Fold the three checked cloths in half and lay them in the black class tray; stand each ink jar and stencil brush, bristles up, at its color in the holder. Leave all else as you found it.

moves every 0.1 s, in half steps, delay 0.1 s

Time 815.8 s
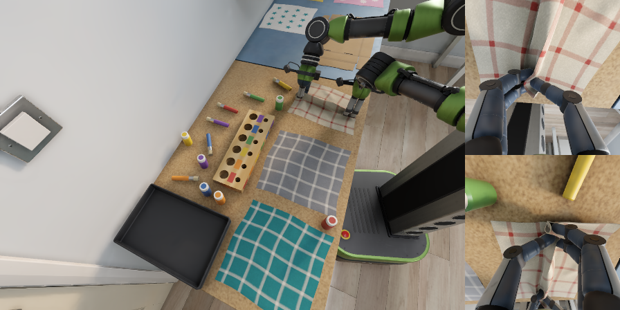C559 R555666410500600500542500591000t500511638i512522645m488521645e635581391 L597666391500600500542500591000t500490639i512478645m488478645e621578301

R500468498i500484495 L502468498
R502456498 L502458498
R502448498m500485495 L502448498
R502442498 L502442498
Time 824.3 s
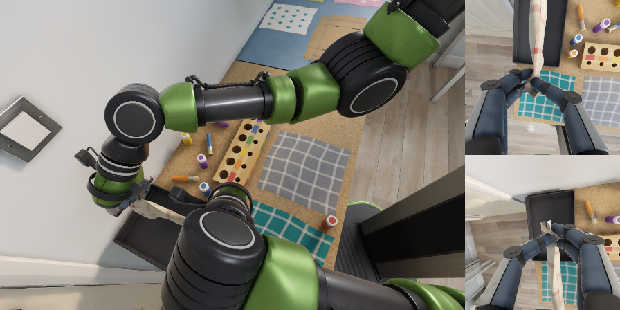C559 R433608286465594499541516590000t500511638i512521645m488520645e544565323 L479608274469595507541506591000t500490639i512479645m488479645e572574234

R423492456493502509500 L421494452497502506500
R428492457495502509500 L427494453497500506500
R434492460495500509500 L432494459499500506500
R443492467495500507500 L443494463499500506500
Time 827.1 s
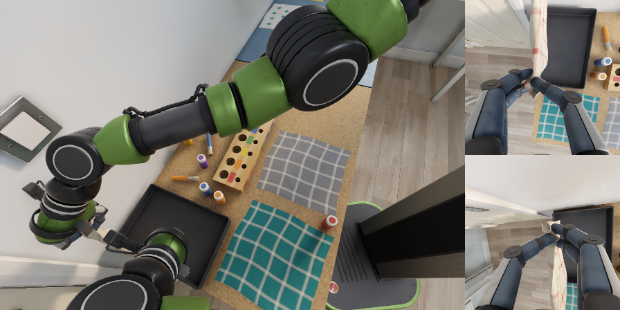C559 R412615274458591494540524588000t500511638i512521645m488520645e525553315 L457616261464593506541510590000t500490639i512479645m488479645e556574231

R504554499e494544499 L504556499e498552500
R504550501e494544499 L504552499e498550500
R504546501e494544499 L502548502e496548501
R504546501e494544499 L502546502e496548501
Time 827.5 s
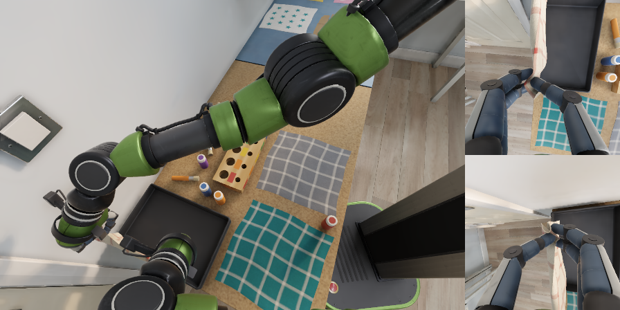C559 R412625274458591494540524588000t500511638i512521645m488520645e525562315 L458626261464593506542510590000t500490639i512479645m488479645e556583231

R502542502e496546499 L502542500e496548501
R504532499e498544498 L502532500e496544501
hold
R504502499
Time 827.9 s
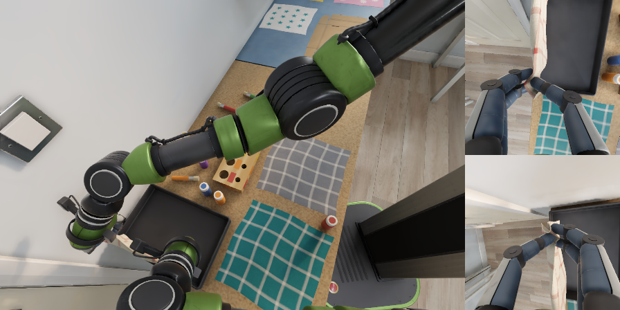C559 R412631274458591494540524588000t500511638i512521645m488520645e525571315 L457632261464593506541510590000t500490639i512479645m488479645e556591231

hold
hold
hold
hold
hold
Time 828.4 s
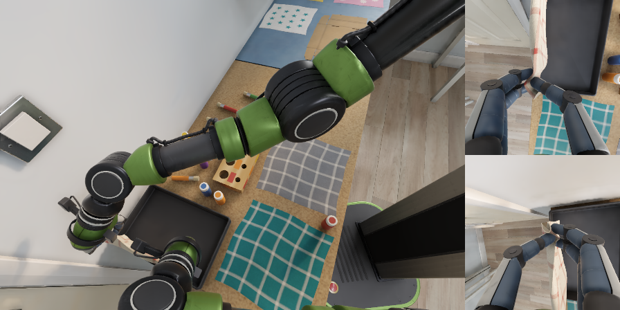C559 R412631274458591494540524588000t500511638i512521645m488520645e525571315 L457632261464593506542510590000t500490639i512479645m488479645e556591231

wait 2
R502502502 L504504499
R502510502500500502500 L504510499500500502500
R503518504 L502518500
R505522503 L502524502500500502500
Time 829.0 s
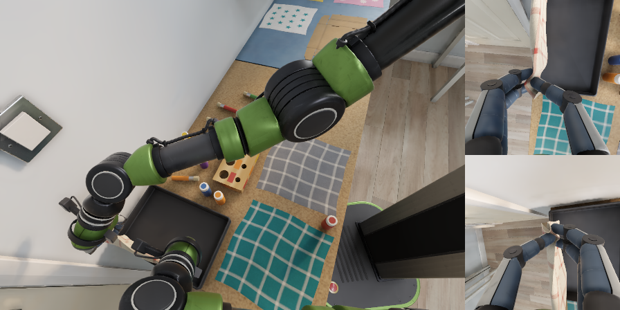C559 R412632274458590495540524588000t500511638i512521645m488520645e525571315 L458633261463593506542510590000t500490639i512479645m488479645e556591231

R505528503500502502500 L503530504500500502500
R505532505 L505534505501500504500
R507532509 L505532507
R508530513502500502500 L508532511502500502500
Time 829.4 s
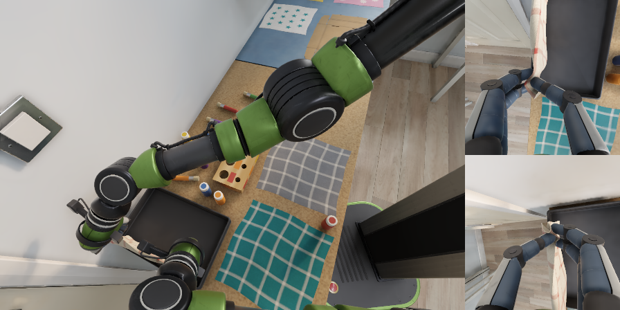C559 R412638275457590495541524588000t500511638i512521645m488520645e524570315 L458639262462592506541511590000t500490639i512479645m488479645e558592232

R513528520 L511528519504500499500
R516526528502500500500 L516526526506500497500
R521526534502500500500 L518524530
R518524532504500499500 L518524532506500499500
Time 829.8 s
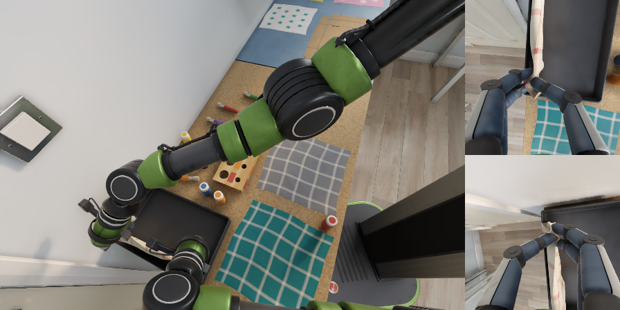C559 R413642278457590496541524588000t500511638i512521645m488520645e525571316 L459643264462592508542509591000t500490639i512479645m488479645e558592232

R518526530 L516526532506500499500
R516526528 L516528528
R516530528502500498500 L514530526504500497500
R516530528504500497500 L514530526504500497500
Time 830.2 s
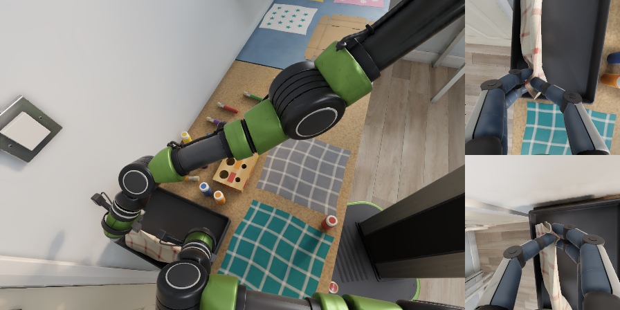C559 R415647283457590497541522589000t500511638i512521645m488520645e527574319 L461648270463592511542506591000t500490639i512479645m488479645e560593233

R516530526 L514530526506500497500
R516532526504500499500 L516530526
R516530526504500499500 L515530524504500499500
R516528526506500499500 L515530524504500499500
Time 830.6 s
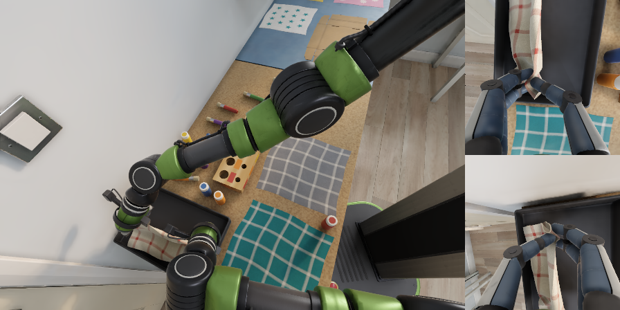C559 R418653287458591499541520589000t500511638i512521645m488520645e528576321 L463654274465593513542503591000t500490639i512479645m488479645e560593234

R516528526506500497500 L516528526
R516528528506500497500 L516526528504500499500
R516524528506500497500 L516524528
R518522528506500497500 L516522526
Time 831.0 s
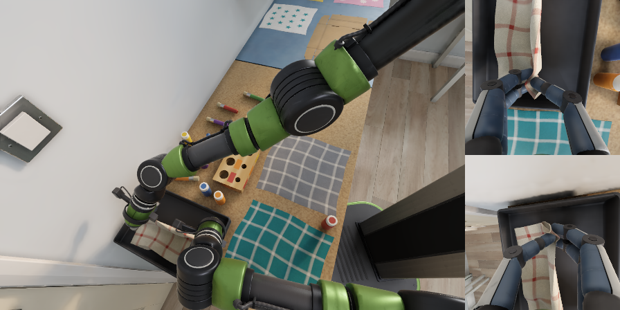C559 R420659293460591502541516590000t500511638i512521645m488520645e528576322 L466660280466593515542501591000t500490639i512479645m488479645e561594236

R518516526508500497500 L516518526
R515512524508500497500 L515514524
R513508520508500497500 L513510520
R511506519508500497500 L511508519
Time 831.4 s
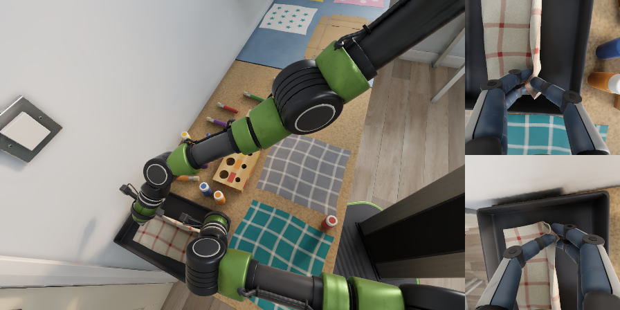C559 R422662297461592505542512590000t500511638i512521645m488520645e529577323 L468663284466593515542500591000t500490639i512479645m488479645e562594237

R510504515508500497500 L508504515
R508502511506500497500 L508502511
hold
Rt500509494i500486495m500487496
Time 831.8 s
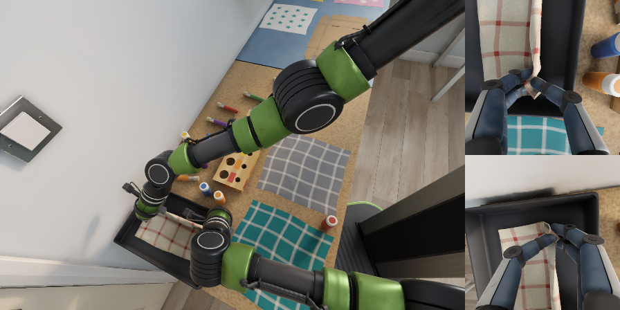C559 R423664300463592509542508591000t500511638i512521645m488520645e529577324 L469664287465593515542500591000t500490639i512479645m488479645e562594238

Rt500510494i500485495
Rt500511492i500484494m500486495
Rm500485495
hold
Rt500507495i500486495m500487496 Lt500492494i500514495m500514495
Rt500490502i500493498m500494498 L501498496t500509502i500507498m500507498
Rt500471507i500501501m500502501 L499498494t500526506i500499501m500499501
R504498501t500466507i500505501m500506501 L499498492t500531506i500495501m500495501
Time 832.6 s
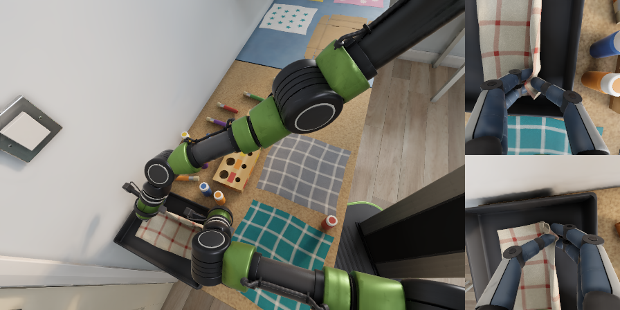C559 R423664300463593510542507591000t500509638i512520645m488519645e529577324 L469664287465593515542500591000t500491639i512480645m488480645e562594238

R506496501t500468505i500508502m500509502 L499498492t500529505m500493502
R506496503t500484501i500505501m500509502 L499498492m500493502
R506496503t500494500m500508502 L499498492
R506496503 L499496494t500503500m500496501
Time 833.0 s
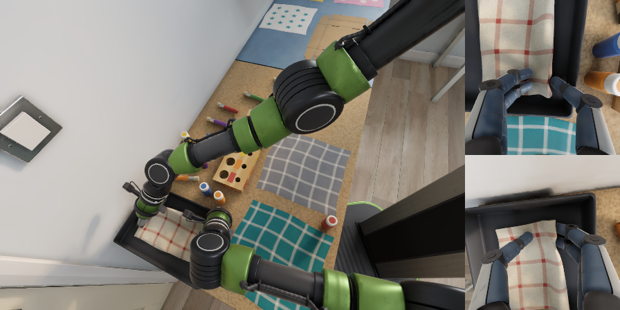C559 R423664300463592510542507591033t500474645i512524647m488523646e529578324 L469664286465593516542500591031t500524645i512476646m488476646e562594238

R507496505m500505502 Lm500496501
R507496505 L500496498
R507490507 L502490502
R510478511 L505478507m500499500
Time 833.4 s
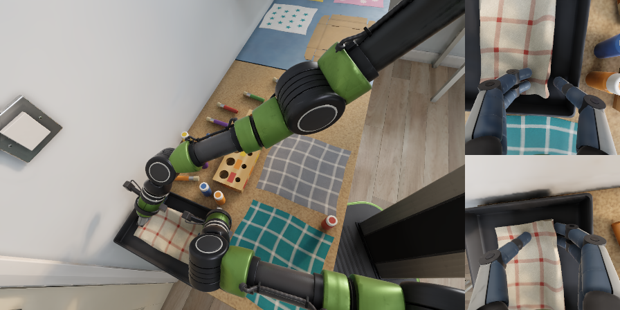C559 R424663301463593510542507591035t500473645i512525647m488527647e531579325 L468663285466593515542500591036t500527646i512475646m488473647e562594238

R514462514m500501500 L512462513m500502500
R521446519m500497499 L516448516500500500500m500503499
R527438521 L524440515
R533436520m500497499 L530436514
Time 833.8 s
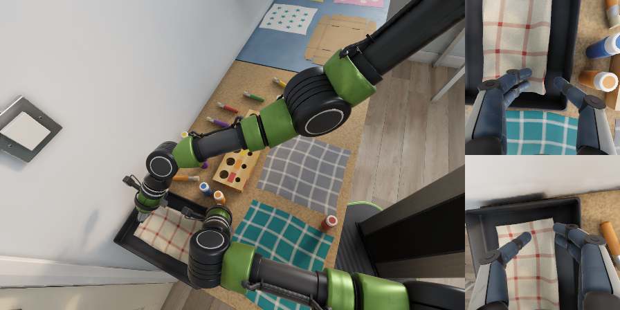C559 R426657304463592509542507591036t500473645i512525647m488528647e539586327 L470657287466593515542500591035t500527646i512475646m488474647e565595238

R541440519502500498500 L538442515500500498500
R547448518501500496500 L545448516499500496500
R551456517503500492500 L551456519497500492500
R555464517502500486500 L557462521494500487500
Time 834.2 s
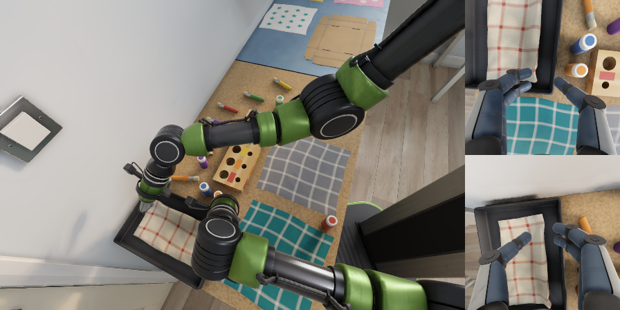C559 R432648307464593510542507591035t500473645i512525647m488526647e545591328 L475648289466593515542500591035t500527646i512475646m488475646e569597238

R552470515504500483500 L556470523492500485500
R544480512502500484500 L547480520494500485500
R531488508502500488500 L534488514494500489500
hold
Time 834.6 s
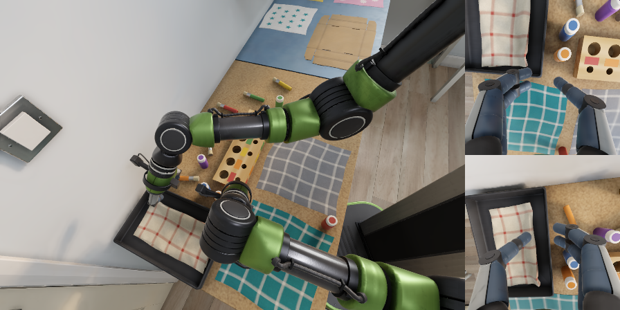C559 R441643310473596511542501591035t500473645i512525647m488526647e550594330 L485643293475596511541500591035t500527646i512475646m488475646e572598239

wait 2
R502498500
hold
R504498501t500496500i500505500m500504500 L504498499t500504500i500495500m500496500
R513498504t500492500i500509500m500508500 L513498504t500509500i500491500m500491500
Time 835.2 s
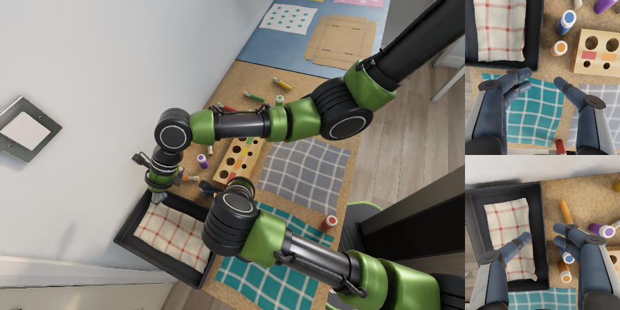C559 R442642310475596512542500591035t500473645i512525647m488526647e550594330 L487642294476597510542500591035t500527646i512475646m488475646e572598240

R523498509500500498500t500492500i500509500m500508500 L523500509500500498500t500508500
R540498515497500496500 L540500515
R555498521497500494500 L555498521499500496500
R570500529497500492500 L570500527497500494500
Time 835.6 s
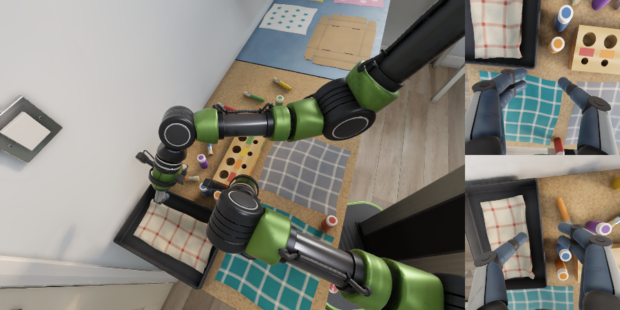C559 R447642312476596511542500591051t500466645i512533647m488533647e555596331 L491642296477597510542500591051t500535646i512467646m488466646e576600239

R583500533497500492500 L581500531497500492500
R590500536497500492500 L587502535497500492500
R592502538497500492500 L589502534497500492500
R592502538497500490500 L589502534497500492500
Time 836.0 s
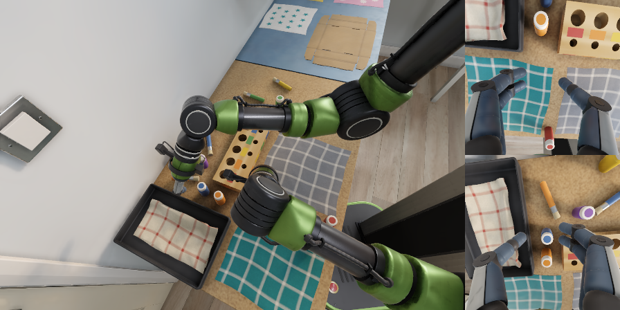C559 R459643317480597509542500591051t500465645i512534647m488534647e563600333 L503643300481598509542500591052t500535645i512466646m488466646e581602239

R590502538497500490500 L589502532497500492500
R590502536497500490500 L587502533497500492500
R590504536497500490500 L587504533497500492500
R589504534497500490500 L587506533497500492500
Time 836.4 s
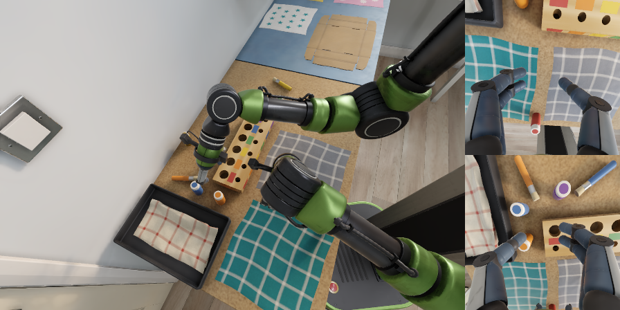C559 R476643325485599507542500591052t500465645i512534647m488534647e578605336 L520643307485599506541500591052t500535645i512466646m488466646e590604238

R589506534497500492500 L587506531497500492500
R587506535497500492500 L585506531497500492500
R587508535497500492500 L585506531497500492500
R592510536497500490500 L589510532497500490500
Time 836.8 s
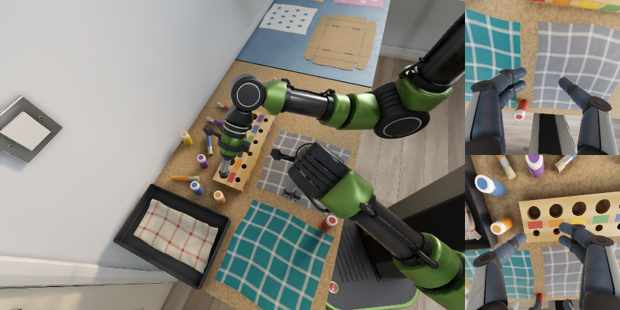C559 R490644330489599505542500591052t500465645i512534647m488534647e588606336 L533644312489599504541501591052t500535645i512466646m488466646e594605237

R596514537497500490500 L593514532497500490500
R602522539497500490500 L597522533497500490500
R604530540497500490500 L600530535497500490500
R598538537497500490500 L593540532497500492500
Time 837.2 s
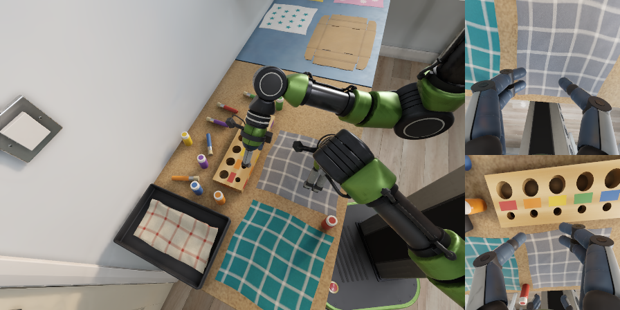C559 R508648338495600502542500591052t500465645i512534647m488534647e603606333 L550647319495600502541501591052t500535645i512466646m488466646e600605235

R585544533497500492500 L582546527499500492500
R561548522497500494500 L559548518499500494500
R538550513499500496500 L538548511
R519550506 L519550506
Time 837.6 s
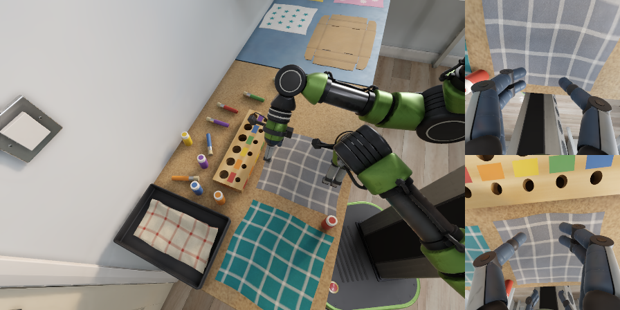C559 R521654343499600500542501591052t500465645i512534647m488534647e610605330 L563654323499600500541501591052t500535645i512466646m488466646e602606234

R508548501 L508550501
R504542499 L504542499
R502532500 L502532498
R502522500 L502522498
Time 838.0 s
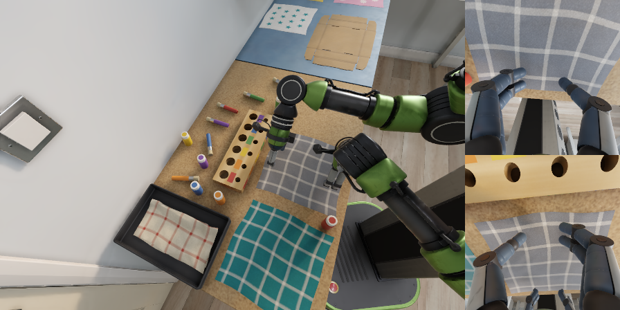C559 R523664343500600500542500591052t500465645i512534647m488534647e611605329 L565663324500600500541500591052t500535645i512466646m488466646e602606234

R502514500500500500500 L502516498
R502510498 L502510500
R502508498 L502508500
L502506500
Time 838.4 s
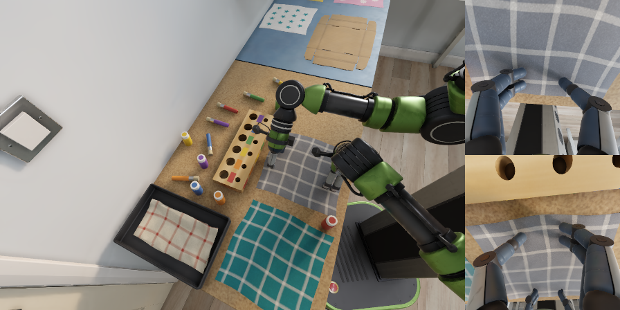C559 R523666344500600500542500591052t500465645i512534646m488534647e611605330 L565666324499600500541500591052t500535645i512466646m488466646e602606234

hold
hold
Rt500504500i500496500m500496500 Lt500496500i500504500m500504500
Ri500495500m500495500 Lt500495500i500505500
hold
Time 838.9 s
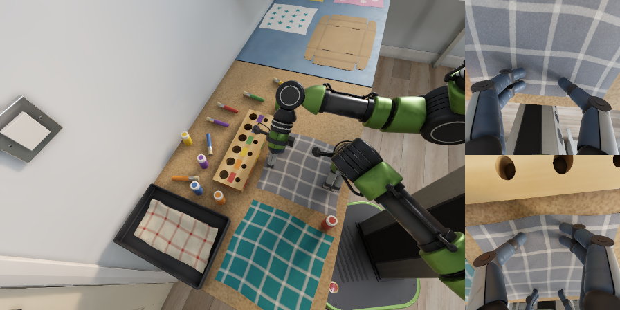C559 R523666343500600501542499591051t500466645i512534646m488534646e611605330 L565666324499600500541500591051t500534645i512466646m488465646e602606234

Rt500505500 Lt500500501i500505500
Ri500495500m500495500 Lt500501500i500505500
Rt500505500 Li500505500m500505500
Rt500505500i500501500m500499500 Li500505500
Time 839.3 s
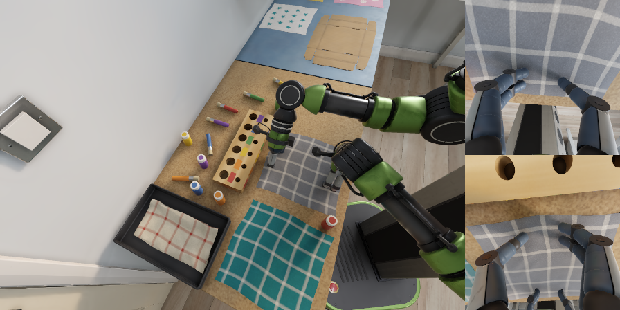C559 R523666344500600501542499591046t500469645i512531647m488534647e611605330 L565666324499600500541500591048t500534646i512471646m488466646e602606234

Rt500505500i500501500 Li500505500m500505500
Rt500505500m500499500 Li500505500
R502506500t500505500m500499500 Lm500505500
Rt500509498i500492499m500492499 Li500505500
Rt500519494i500484497m500483497 Lm500501500
Rt500527489i500477494m500476494 Li500501500
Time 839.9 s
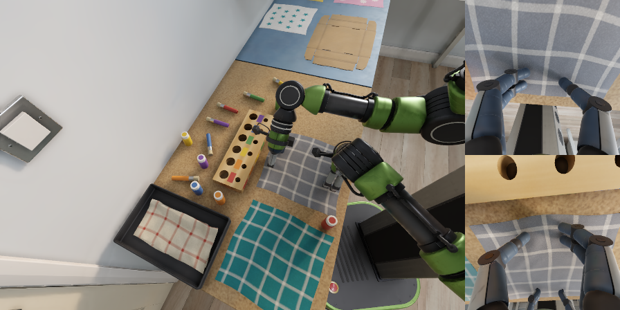C559 R523666343500600500542500591042t500474645i512531646m488535646e611605330 L565666324499600500541500591048t500535645i512472647m488468647e602606234

Rt500523490i500480494m500476494 Lt500489498i500509498m500508499
Rt500516494i500485496m500480495 Lt500479494i500517495m500516496
Rt500509498i500489498m500488498 Lt500472491i500523493m500522494
Rt500506500i500491499m500492499 Lt500477492i500520494m500524494
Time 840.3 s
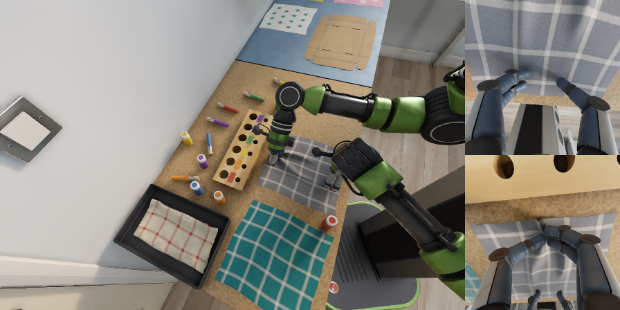C559 R523667343500600500542500591000t500498636i512510641m488512641e611605330 L565666324499600500541501591037t500527644i512478646m488468646e602606234

Rt500508498i500490497m500491498 Lt500485495i500515496m500518496
Rt500509496i500489496m500490497 Lt500511507i500492505m500494504
Rt500510496i500488496m500489497 Lt500510509i500493507m500494506
Rt500511495m500489496 Li500495505m500495505
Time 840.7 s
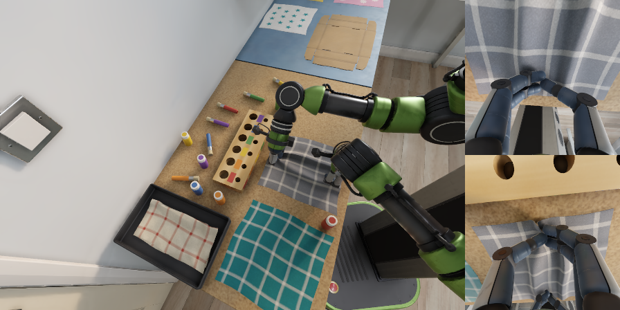C559 R523667343500600500542500591000t500499638i512509643m488510643e611605330 L565667324499600500541500591000t500506638i512495641m488491642e602606234

Ri500488495 Lt500502503
Rt500512494i500486494m500488495 Lt500499501i500503501m500502501
L500500500t500497501i500503501m500503501
Li500504501
